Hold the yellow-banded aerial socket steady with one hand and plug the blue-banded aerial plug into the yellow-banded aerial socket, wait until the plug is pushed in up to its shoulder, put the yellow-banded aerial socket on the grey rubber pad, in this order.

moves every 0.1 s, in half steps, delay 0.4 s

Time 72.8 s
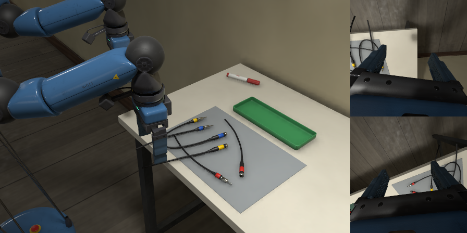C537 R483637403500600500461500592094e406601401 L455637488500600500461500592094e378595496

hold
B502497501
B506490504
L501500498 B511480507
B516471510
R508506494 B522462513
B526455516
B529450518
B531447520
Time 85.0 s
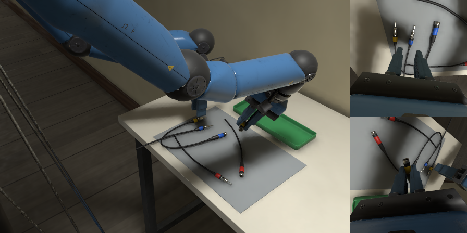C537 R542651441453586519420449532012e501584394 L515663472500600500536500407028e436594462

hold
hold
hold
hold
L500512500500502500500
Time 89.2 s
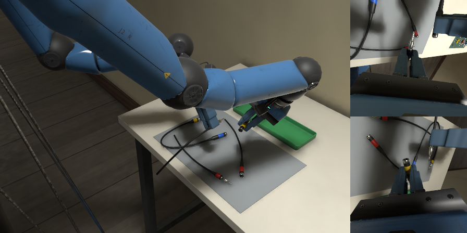C537 R543651441454584527427446543012e500586390 L523651437540582459557443441012e420601457

L529498462486480479500
L523498472490486484500
L514500483493492489500
hold
hold
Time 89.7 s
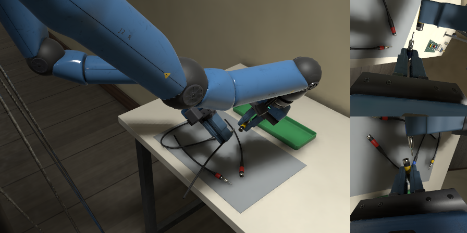C537 R543651441454584527427446543012e500586390 L531651424565563457553422465012e414603454

hold
L500500503
L502500504
L504498508
L506498512501500498500
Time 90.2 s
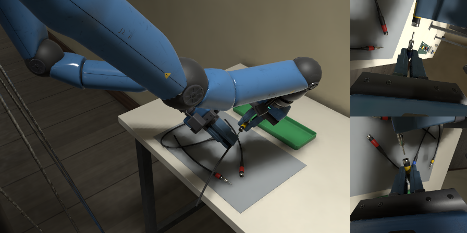C537 R543652441454584527427446543012e500586390 L533651421571557458549418472012e413603453

L509500515
L512500517
L510498519
L510498519
L510500519
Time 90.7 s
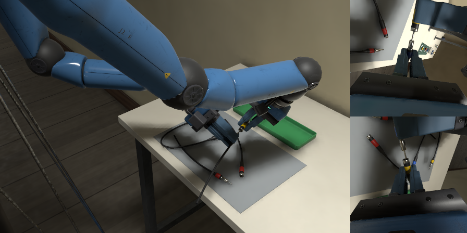C537 R543652441454584527427446543012e500586390 L534651423571557458549418471012e414603454

L512498520
R497500497 L512498520
L514498524
L514500524
L512500523
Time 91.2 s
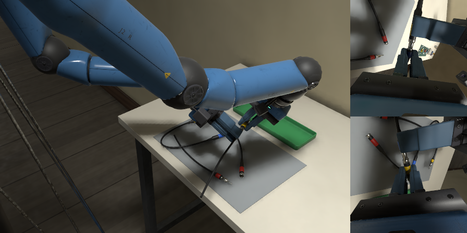C537 R544651441454584528427446543012e500586390 L537651428571557458549418471012e417602455

L510500519
hold
L507500511
hold
hold
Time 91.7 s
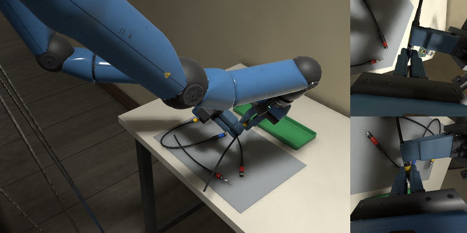C537 R544651442455585529427447543012e500586390 L539651432570557457548418471012e420602456

L505500507
L503500503
L500500497
L495498493
L495498493
L496498492
hold
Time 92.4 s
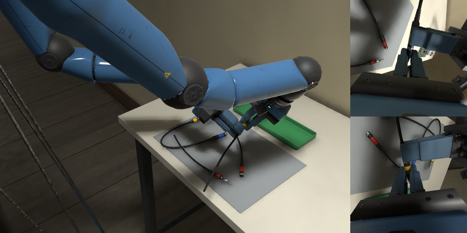C537 R544651442455585528427447543012e500586390 L539651432571557457549418471012e420602456

hold
hold
L500500500500500500500
hold
hold
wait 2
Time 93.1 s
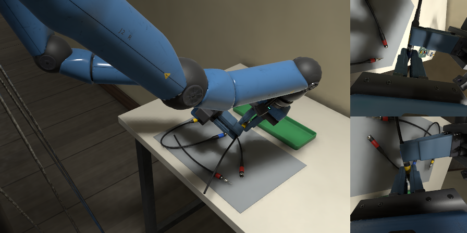C537 R543651441454584527427446543012e500586390 L539651430571557458549418471012e418602455

hold
hold
hold
L500500500500500500518
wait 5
L497496500
L486490504
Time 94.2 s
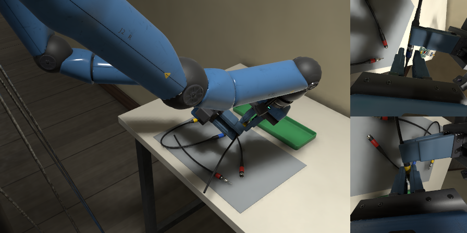C537 R543652441454584527427446543012e500586390 L539651431571557458549418472029e419602455

L474482510500502500500
L465474518
L464470519
R502498494497496497500 L472476516
R506500489495490493500 L484486510
R511500483493484487500 L493494505
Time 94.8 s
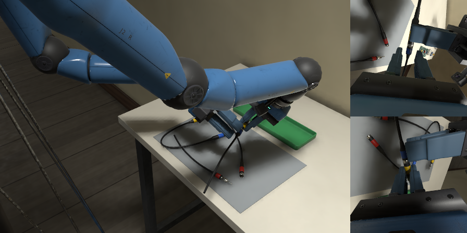C537 R543652441454584527427446543012e500586390 L536649432571557458549418471030e415603456

R517500475492478481500 L500498500
R518500471492474478500
R517500473491472477500
R517506473492472475500
R517514473493472474500
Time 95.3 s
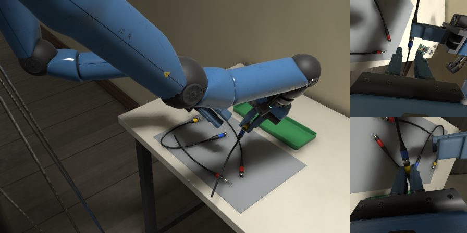C537 R544652439457588521422452539012e500586391 L530644435571557458549418471030e408605456

R518526471495472475500
R518538471496474476500
R518550471497474475500
R519556474499474473500
R512558479499480479500
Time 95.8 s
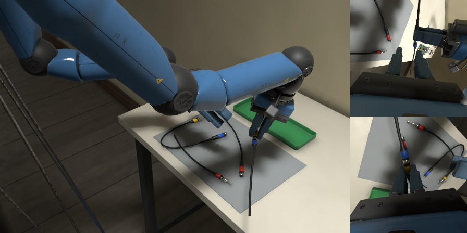C537 R550653431475597506405474519012e494590390 L530644435571557458549418471030e409605456

R508556484501486486500
R506550492502492491500
R503542497
R500532500
R500524500
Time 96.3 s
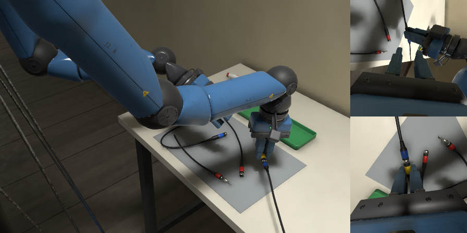C537 R554667424496600500400496496012e488595386 L530644435571557458549418471030e409605456

R500514500
R500508500
hold
hold
hold
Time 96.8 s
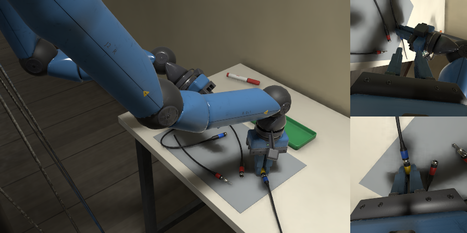C537 R555678423500600501400500493012e489594387 L530644435571557458549418471030e409605456

R498500499500500500516
hold
hold
hold
hold
R500490500
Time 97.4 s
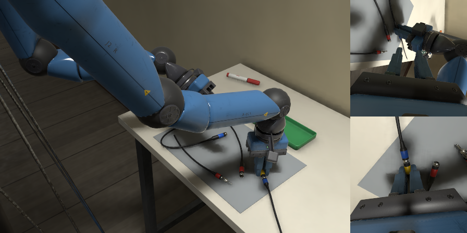C537 R555679423500600501400500493012e489594387 L530644435571557458549418471030e409605456

R500476500
R500452500
R500428500
R500418500
R500420500
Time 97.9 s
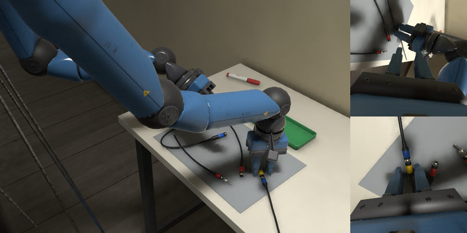C537 R555678423500600501400500493028e489594386 L530644435571557458549418471030e409605456

R500436500
R500458500
R500478500
hold
hold
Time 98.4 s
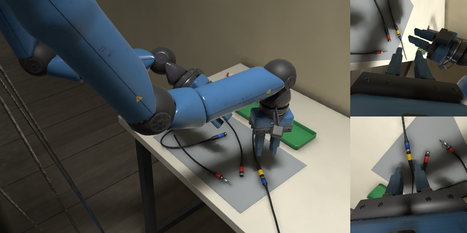C537 R555658423500600501400500493028e485596385 L530644435571557458549418471030e409605456

hold
hold
hold
hold
hold
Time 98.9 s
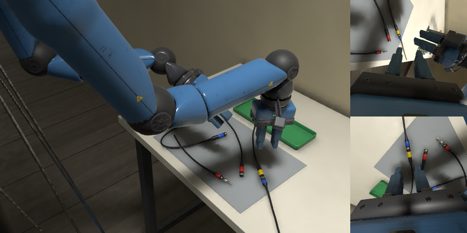C537 R555654423500600501400500493028e485596385 L530644435571557458549418471030e409605456

hold
hold
hold
hold
hold
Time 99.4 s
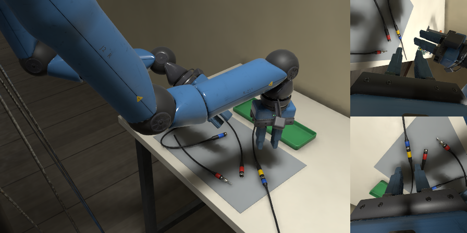C537 R555654423500600501400500493028e485596385 L530644435571557458549418471030e409605456

hold
hold
hold
hold
hold
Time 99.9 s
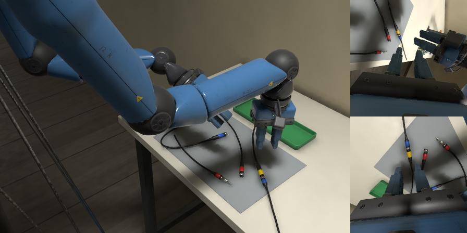C537 R555654423500600501400500493028e485596385 L530644435571557458549418471030e409605456

hold
hold
hold
hold
hold
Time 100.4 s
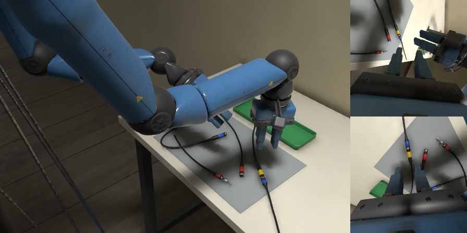C537 R555654423500600501400500493028e485596385 L530644435571557458549418471030e409605456

done
